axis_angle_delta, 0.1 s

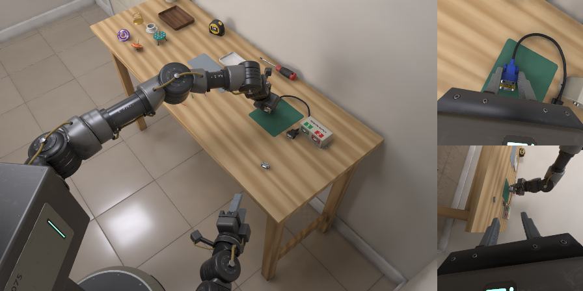R 549 246 164, 12 96 -26, -22 29 93, 46. L 614 752 36, 25 43 -86, 87 -50 0, 33. Camera 606 -215 1049, -13 59 -79, 99 13 -6

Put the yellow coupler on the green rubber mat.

right position: 0.0 -0.1 0.0; rotation: 0.95 0.01 0.31 0.1
left position: 0.1 -0.2 -1.5; rotation: -0.06 -0.90 -0.42 0.2; gripper: 0.0
